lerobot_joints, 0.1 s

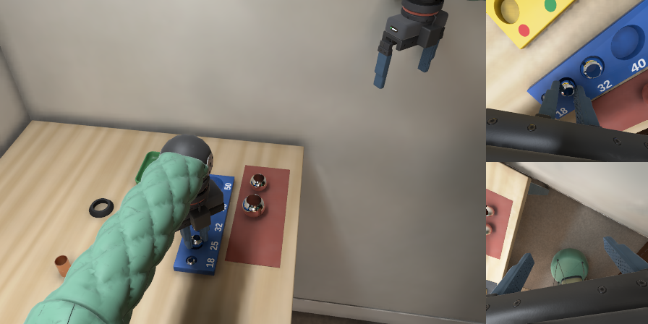R joints 112 36 -95 89 -73 98 -126, 831 -151 272, 0 0 -100, 0 -100 0, 110. L joints 107 49 -112 95 100 -79 44, 838 319 36, 0 0 -100, 3 -100 0, 24. Torso joints 548. Camera 330 502 734, 64 -36 -68, -50 -87 0
{"right_j1.pos": 112.1, "right_j2.pos": 35.8, "right_j3.pos": -95.0, "right_j4.pos": 89.1, "right_j5.pos": -72.7, "right_j6.pos": 97.9, "right_j7.pos": -126.2, "right_grip.pos": 100, "left_j1.pos": 106.9, "left_j2.pos": 48.7, "left_j3.pos": -112.4, "left_j4.pos": 94.6, "left_j5.pos": 100.1, "left_j6.pos": -79.5, "left_j7.pos": 44.4, "left_grip.pos": 22, "t1.pos": 548.0}

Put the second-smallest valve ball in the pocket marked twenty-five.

{"right_j1.pos": 112.1, "right_j2.pos": 35.8, "right_j3.pos": -95.0, "right_j4.pos": 89.2, "right_j5.pos": -72.6, "right_j6.pos": 98.0, "right_j7.pos": -126.2, "right_grip.pos": 100, "left_j1.pos": 106.4, "left_j2.pos": 48.7, "left_j3.pos": -112.4, "left_j4.pos": 94.5, "left_j5.pos": 99.8, "left_j6.pos": -79.1, "left_j7.pos": 44.4, "left_grip.pos": 17, "t1.pos": 548.1}
